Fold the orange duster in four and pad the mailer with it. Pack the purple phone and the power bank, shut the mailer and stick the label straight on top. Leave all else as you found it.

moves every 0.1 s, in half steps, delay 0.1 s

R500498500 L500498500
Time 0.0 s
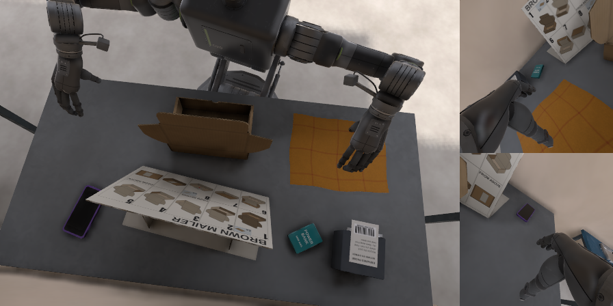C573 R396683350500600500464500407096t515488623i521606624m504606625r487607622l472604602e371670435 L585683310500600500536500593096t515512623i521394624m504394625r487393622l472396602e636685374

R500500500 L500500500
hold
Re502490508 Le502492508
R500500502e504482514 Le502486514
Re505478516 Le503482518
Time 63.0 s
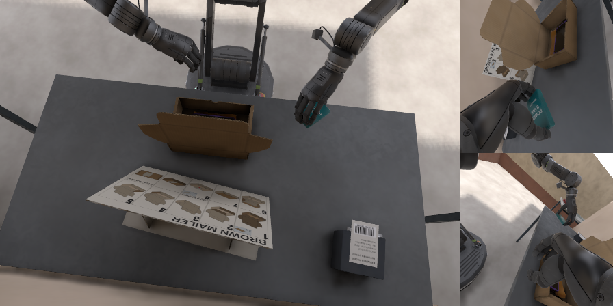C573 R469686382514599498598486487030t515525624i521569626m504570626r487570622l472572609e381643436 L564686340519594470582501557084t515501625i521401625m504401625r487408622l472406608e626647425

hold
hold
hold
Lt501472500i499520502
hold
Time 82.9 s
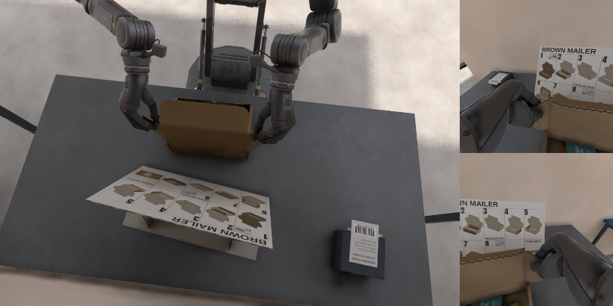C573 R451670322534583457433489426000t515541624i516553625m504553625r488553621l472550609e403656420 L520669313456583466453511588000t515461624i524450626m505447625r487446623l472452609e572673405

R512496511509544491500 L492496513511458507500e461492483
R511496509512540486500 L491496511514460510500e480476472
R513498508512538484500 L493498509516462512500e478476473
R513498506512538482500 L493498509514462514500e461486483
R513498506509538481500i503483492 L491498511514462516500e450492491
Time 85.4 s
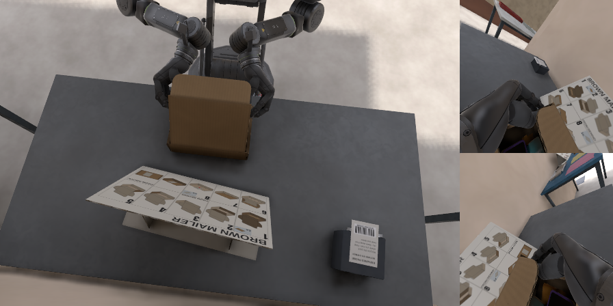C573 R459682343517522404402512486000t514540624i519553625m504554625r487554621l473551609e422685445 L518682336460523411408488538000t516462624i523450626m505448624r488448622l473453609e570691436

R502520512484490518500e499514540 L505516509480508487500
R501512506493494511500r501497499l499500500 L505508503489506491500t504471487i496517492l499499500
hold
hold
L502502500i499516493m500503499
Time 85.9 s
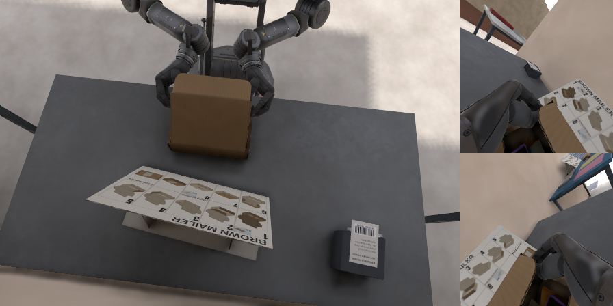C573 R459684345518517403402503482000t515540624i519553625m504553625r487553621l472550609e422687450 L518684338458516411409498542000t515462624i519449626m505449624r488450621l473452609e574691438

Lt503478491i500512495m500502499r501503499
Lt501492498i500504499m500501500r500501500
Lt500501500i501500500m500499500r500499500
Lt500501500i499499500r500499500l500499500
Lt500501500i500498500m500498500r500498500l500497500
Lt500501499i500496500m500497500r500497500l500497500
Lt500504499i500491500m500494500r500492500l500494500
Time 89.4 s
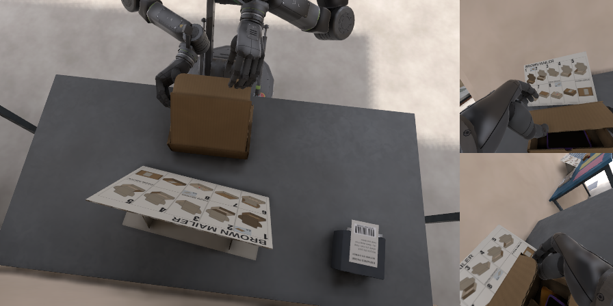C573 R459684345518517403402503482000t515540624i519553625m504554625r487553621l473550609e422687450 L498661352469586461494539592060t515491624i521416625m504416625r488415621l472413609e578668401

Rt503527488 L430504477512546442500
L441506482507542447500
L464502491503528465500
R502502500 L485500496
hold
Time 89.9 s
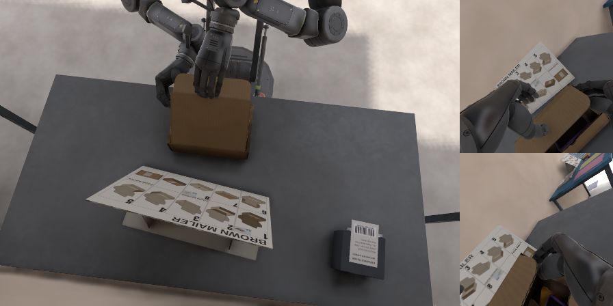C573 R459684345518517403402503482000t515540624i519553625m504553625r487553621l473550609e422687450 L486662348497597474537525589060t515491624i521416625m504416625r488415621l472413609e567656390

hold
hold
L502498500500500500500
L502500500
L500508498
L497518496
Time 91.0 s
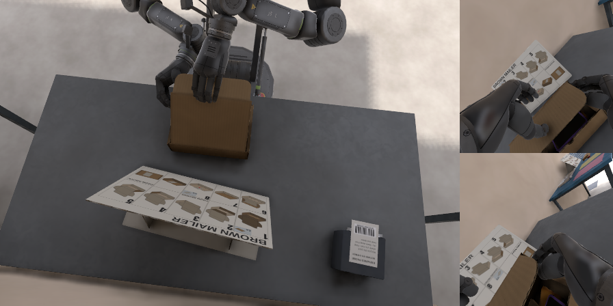C573 R459684345518517403402503482000t515540624i519553625m504553625r487553621l473550609e422687450 L485667347497597474537525589060t515491624i521416625m504416625r488415621l472413609e568659391

L500514500
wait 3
Rt503521491i501489495m500495498r500499500
Rt501507498i501496499m500498500
Rt500499500i499501500m500501500r500501500 Lt501499501
R502500498500498500500t500499500r500502500l500502500
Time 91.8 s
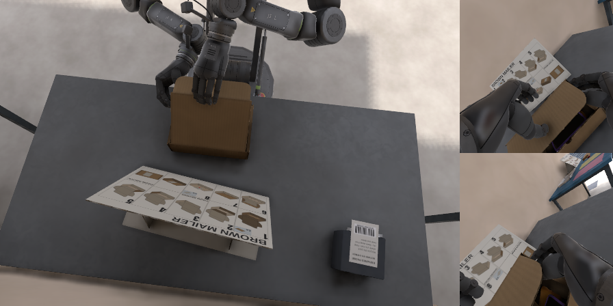C573 R459684345518517403402503482000t515538625i520553625m504554625r487554621l473550609e422687450 L485669347497597474537525589060t515491624i521416625m504416625r488415621l472413609e568660392

Rt500499500i499502500m500502500r500503500l500503500 L502500500
Rt500498500i500502500m500503500r500503500l500504500
R502498500t500494500i500506500m500506500r500506500l500506500
Rt500490499i501513499m500512500r500510500l499511500
Rt500491500i501512500r500510500l500514501
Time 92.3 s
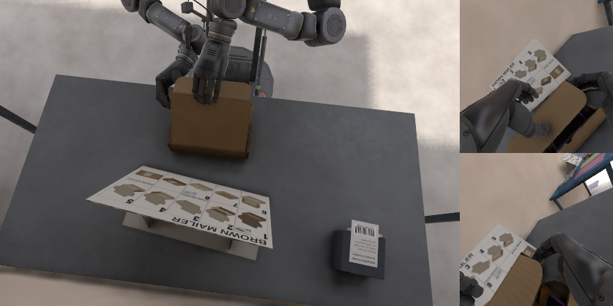C573 R459685345519517403402503481013t515533625i519561625m504561625r487561621l472558609e422687450 L485669347497597474537525589060t515491625i521416625m504416625r488415621l472413609e568660392

Rt500493499i501507500 Lt501499499
Rt500495500i501501501l501506500
hold
Rl500501500 Lt500499500
Rt501499500
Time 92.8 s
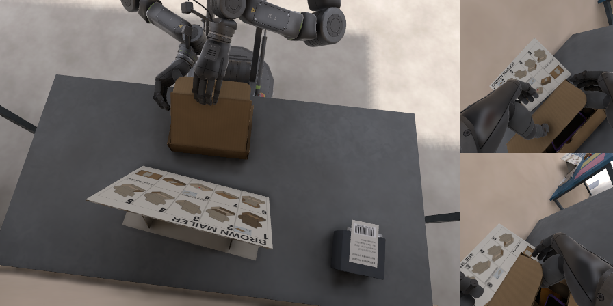C573 R459685345519517403402503481028t515525624i521567626m504568625r487568621l473570609e422687450 L485669347497597474537525589060t515491624i521416625m504416625r488415621l472413609e568660392

hold
Rt501500500
R501498504
R503498520t500501500
R505498540
R507498554t500501500
R508500561
R503504564504496501500e477500541
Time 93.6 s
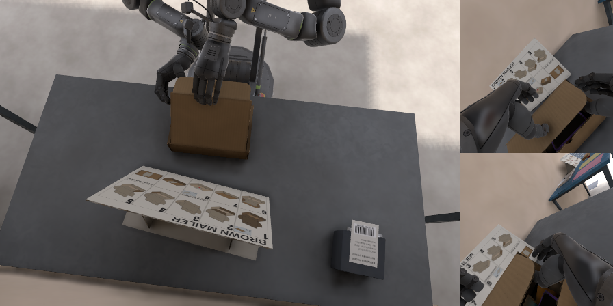C573 R460684353519517403402503481027t515526624i521567626m504568625r487568621l473570609e421688457 L485669347497597474537525589060t515491624i521416625m504416625r488415621l472413609e568660392

R493510555511492505500e461490538
R461526509524480511500e427468516 L500498500t499500500
R432540461537468517500e399444488
R416542421541460523500e394428460
R422536402541460523500e411422439
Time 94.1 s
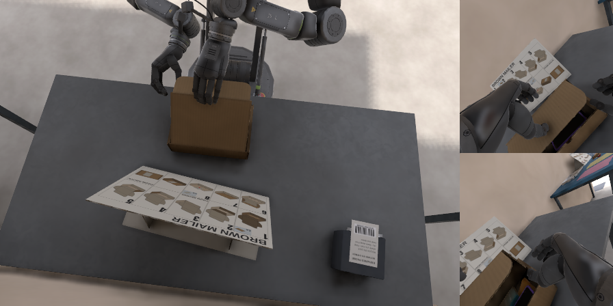C573 R452692356531537413406499466026t515526624i521567626m504568625r487568621l473570609e402679458 L485669347497597474537525589059t515490624i521416625m504416625r488415621l472413609e568660392

R436526386537458523500e435422420
R453518379535456521500e457424407
R474510372533454522500e479422390
R494502370531450522500e501418375
R521496374527448521500e525416369
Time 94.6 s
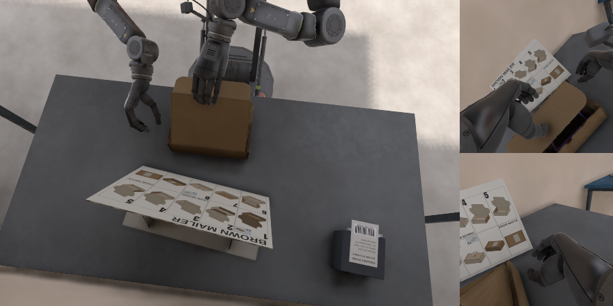C573 R440699330548565441423498436026t516526624i521567626m504568625r487568621l473570609e393664440 L485669347497597474537525589060t514491624i521416625m504416625r488415621l472413609e568660392

R545492385523448517500e549416368
R571488401521450517500e572424377 Lt501499500
R596486416518450516500
R617486442514452514500
R627488467510458513500 Lt501499501
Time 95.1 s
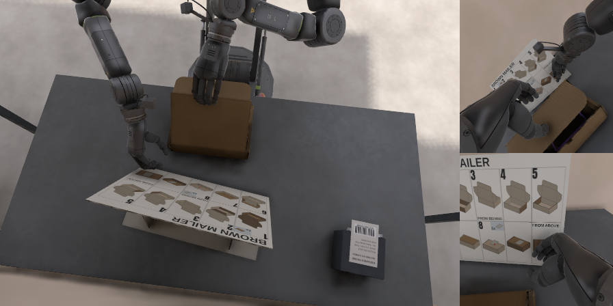C573 R456699303555582482462505408026t516526624i521567626m504568625r487568621l473570609e413643405 L485669347497597474537525589060t515491624i521416625m504416625r488415621l472413609e568660392

R614498490507466509500
R596508505505476505500
R563520516503488504500
R541528519
R523524521 Lt499500499
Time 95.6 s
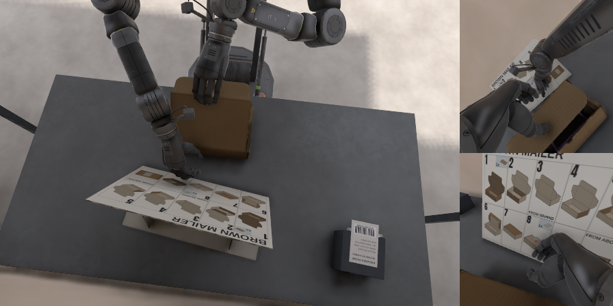C573 R479701303552586498483508402026t516526624i521567626m504568625r487568621l473570609e427644399 L485669347497597474537525589059t516490625i521416625m504416625r488415621l472413609e568660392

R513514520e493504505
R504504516500500500500e490498503
Re496498501
hold
R503500504t499498501
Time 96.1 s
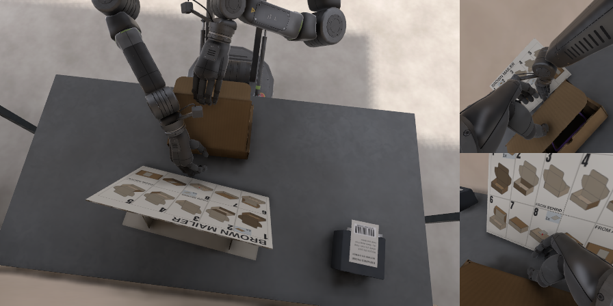C573 R481704306552586498483508402024t516528624i521567626m504568625r487568621l473570609e426644400 L485669347497597474537525589060t515491624i521416625m504416625r488415621l472413609e568660392

hold
Rt499497501 L500502500
Rt499497500 L500512498
L499522496t500500501
L501528496e507506505
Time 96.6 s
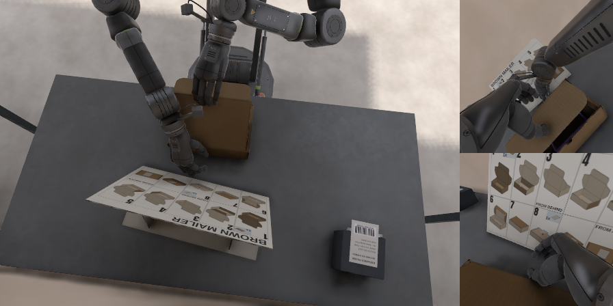C573 R481704306552586499483509402024t515528624i521567626m504568625r487568621l473570609e426644400 L485672347497597474537525589060t515491624i521416625m504416625r488415621l472413609e569660393

Rt499496500 L501530496e509506505
L501530494t500499500
Rt498495501 L501530494
L501530494
Rt498494501 L501530494t500496499
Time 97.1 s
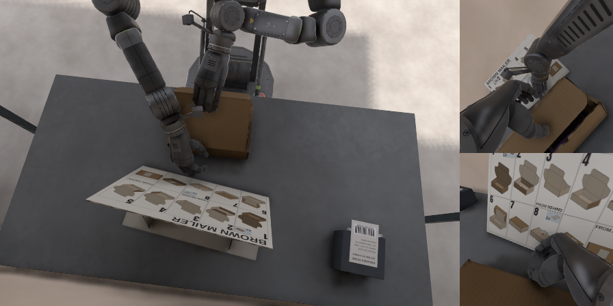C573 R481704306552586499483509402024t515528624i521567626m504568625r487568621l473570609e426644400 L485678345497597475537525589062t515493625i521416625m504416625r488415621l472413609e570662394

L501530494
Rt499494500 L501532494t499494500
L501532496
L502530498496498501500t499493500
Rt499493501 L502530502492498501500t499493500
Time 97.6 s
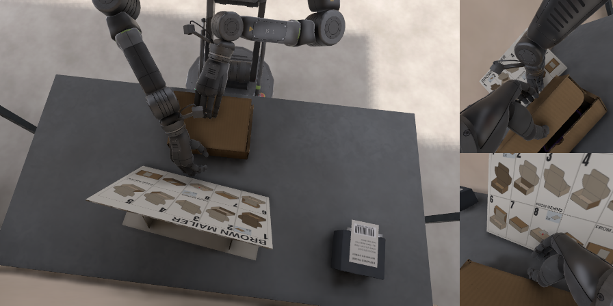C573 R481704306552586499483509402024t515528624i521567626m504568625r487568621l473570609e426644400 L485685344497597475537525590063t515494624i521416625m504416625r488415621l472413609e570664396

L503530506488500502500t499492500
L504528512484500502500
Rt498493501 L504524516486500502500t500492500
L504518516496500501500t500492501
Rt499493500 L504516512510500499500
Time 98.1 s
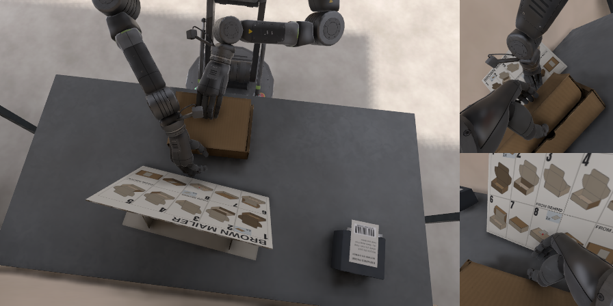C573 R481704306552586499483509402026t515526625i521567626m504568625r487568621l473570609e426644400 L485692347496594467536533587061t515491624i521413625m504415625r488415621l472413609e572670401

L503516508526500496500i500503500e494488489
L501518506536500495500t499495500i500502500m501500500l500501500
L500518502540500495500t500492499i500505500m501502500r500504500l500504500
L500520502535500493500t500492499
L501516504522502495500t500491499i500506500m500503500
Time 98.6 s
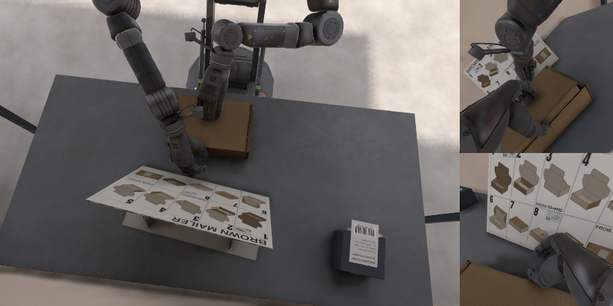C573 R481704306552586499483509402026t515526624i521567626m504568625r487568621l473570609e426644400 L485695348499600491537509593062t516490625i521413625m504414624r488418621l472416609e569667398

L501514506512502496500t499489499i500507500m500504500r500502500l500501500
Lt499492500l500502500
L502504502502500500500i500506500m500503500r500503500l500503500
Rt500496501 Lt500498500i500504500m500500501r500495500l500496500
Rt500497501 Lt500501500i500501501
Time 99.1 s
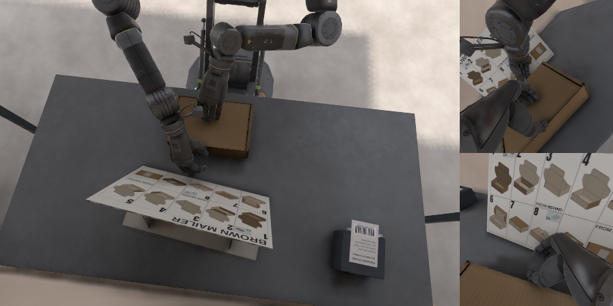C573 R481704306552586499483509402029t514523624i521567626m504568625r487568621l473570609e426644400 L485697349499600496537504593050t515484624i521419625m504418625r488420622l472418609e569667398

Rt500498501 Lt500498499i500502500m500503500r500505500l500505500
R500496502t500499500 Lt500503500i500499500m500499500r500504500l500506500
R495486497t501500500 L500494502t500504500i500497500m500498500r500502500l500502500
R489470491t501501500 L500484502t500507500i500495500m500495500r500494500l501496501
R475450491t501503500 L500470502t500508500i500494500m500495500r500492500l501491500
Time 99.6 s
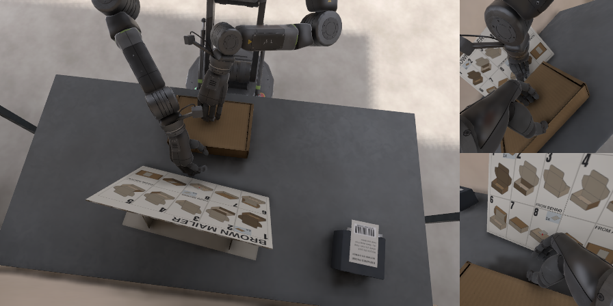C573 R481702305552586499483509402030t515523625i521567626m504568625r487568621l473570609e426643400 L485696349499600496537504593056t515488624i521417625m504417625r488419622l472418610e569666397

R462440499498498500500t500501500i500503500m500502501r500503500l500503500 L500460502m500496500r500493500l501495500
R452444517497484505500 L500450502l500496499
R452456535495468511500t500499499m500502500 L500446502l500498499
R456472550492456515500 L501460504
R462482560490450517500 L500480502
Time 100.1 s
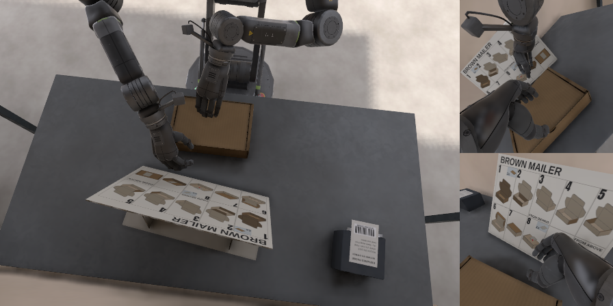C573 R471691309547588503497505400031t515524625i521570626m504570625r487570621l472572609e416639402 L485686349499600496537504593065t515493624i521413625m504413625r488412622l473411609e568663395

R463488568488446518500e442494532
R463488570488446518500e444492534 Ll500501501
R463490570488446518500e450494535 Ll500500501
R465492569488446518500e456498534
R463490570486444516500e458498536 Le501494496
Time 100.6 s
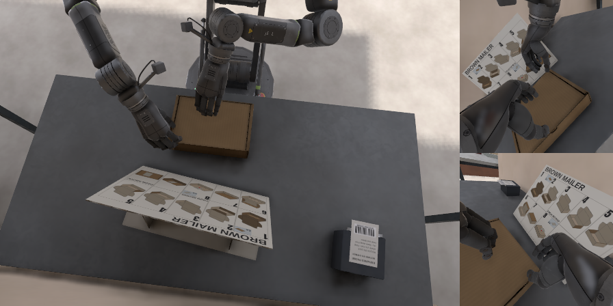C573 R459689327527596511546498411031t515523624i521570626m504570625r487571621l472572609e399637412 L485685349499600496537504593066t515493624i521413625m504413625r488412622l473412609e568663394

R463490570486444516500e460496536
R463490570486446516500
R463492570486446516500
R463492570486444514500
R463492570486444514500
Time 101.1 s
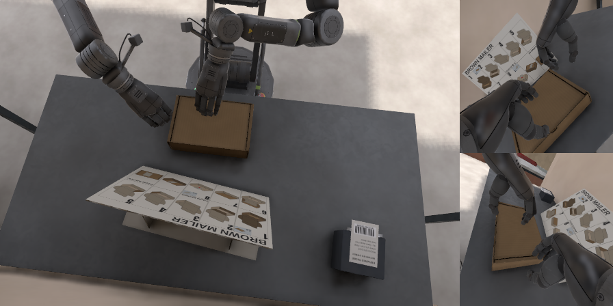C573 R448687344509599507582496443031t515523624i521570626m504570625r487571621l472572609e389636422 L485685349500600496537504593066t515493624i521413625m504413625r488412622l473413610e568662394

R463492570487444512500
R463492568487446512500
R476494546491464507500
R491496519496484503500
L502498502
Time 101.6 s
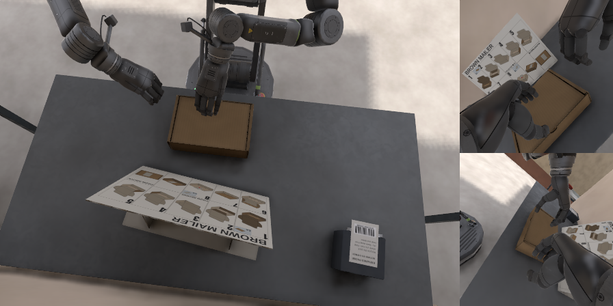C573 R440686356501600499597499475031t515523624i521570626m504570625r487571621l472572609e383635429 L485685349500600496537504593066t515493624i521413625m504413625r488412622l473413610e568662394

hold
hold
R502498502
hold
R505498503
hold
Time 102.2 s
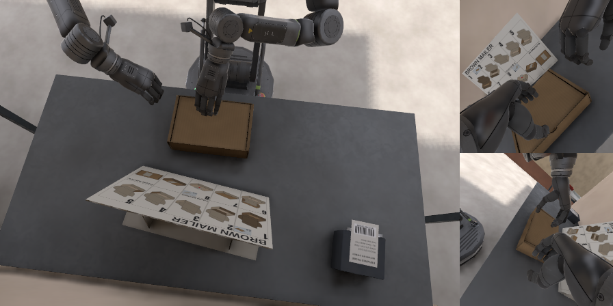C573 R440686356501600500597499475031t515523624i521570626m504570625r487571621l472572609e383635429 L485685349500600496537504593066t515493624i521413625m504413625r488412622l473413610e568662394

L502500502
hold
hold
hold
B502502497
B509511488
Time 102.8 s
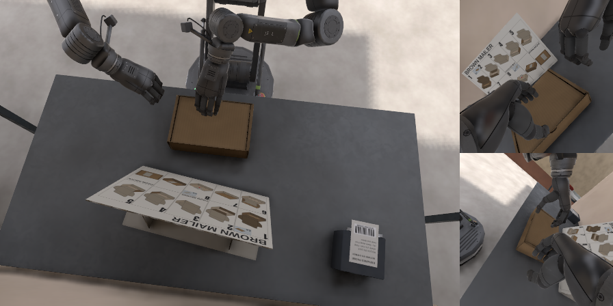C573 R440686356501600500597499475031t515523624i521570626m504570625r487571621l472572609e383635429 L485685349500600496537504593066t515493624i521413625m504413625r488412622l473413610e568662393

B518523475
B527533464
B533539457
L503500495 B536542453
R498500499 B534540455
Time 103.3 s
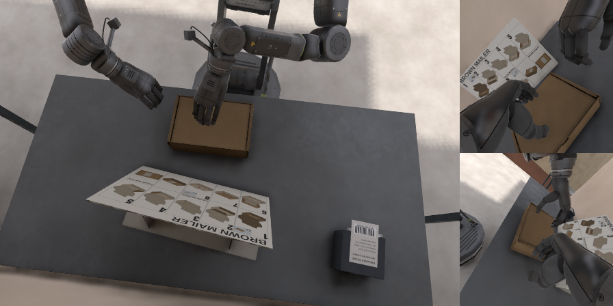C573 R441686351501600500594499465031t515523624i521570626m504570625r487571621l472572609e391635428 L485685339499600496547504588066t515493624i521413625m504413625r488412622l473413610e572662375

B528533462
B519523474
B509510488
hold
hold
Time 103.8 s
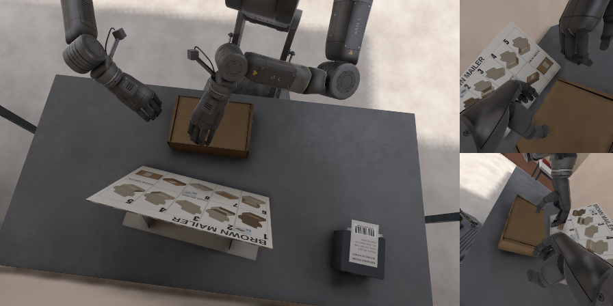C573 R441686343500600500589500454031t515523624i521570626m504570625r487571621l472572609e400635428 L483686326498600497557504582066t515493624i521413625m504413625r488412622l473413610e573662353

hold
hold
hold
hold
hold
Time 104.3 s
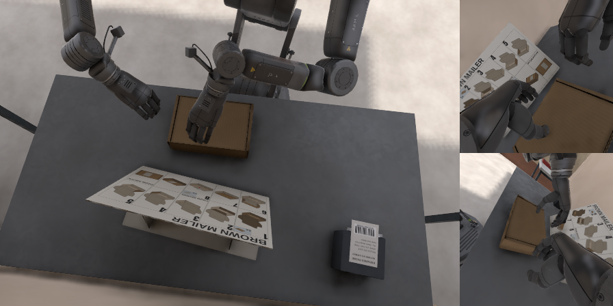C573 R440686345501600500589499455031t515523624i521570626m504570625r487571621l472572609e400635427 L482685327499600496557504582066t515493624i521413625m504413625r488412622l473413610e573662353

hold
hold
hold
L548502474497502510500t500497500i500502500m500502500r500502500
L593506446492506520500t500492500i500508500m500507500r500507500l499504499
